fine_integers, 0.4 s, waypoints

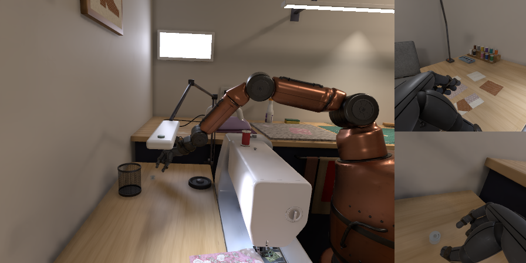R 410 -748 803, 57 -7 -82, -13 -99 -1, 24, tips 13 14 105, 13 64 106, 5 37 62, -9 34 55. L 516 54 954, 41 -61 -68, -87 -48 -9, 81, tips 13 10 103, 18 -89 104, 3 -89 105, -11 -90 102. Camera 972 -2 1171, -70 -68 -22, -70 71 4
40956,-74826,80335,29584,-1984,9371,2383,1262,1415,10472,1269,6448,10562,521,3668,6210,-851,3364,5523,51604,5373,95400,22176,-13634,10377,8060,1260,1026,10333,1775,-8897,10428,335,-8946,10526,-1057,-9014,10208

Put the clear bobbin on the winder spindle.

44192,-75506,76873,29552,-2112,9358,2237,1262,1515,10472,1269,6348,10562,521,3680,6214,-853,3363,5532,51605,5364,95388,22178,-13633,10379,8060,1259,1026,10333,1775,-8897,10428,335,-8946,10526,-1057,-9014,10208
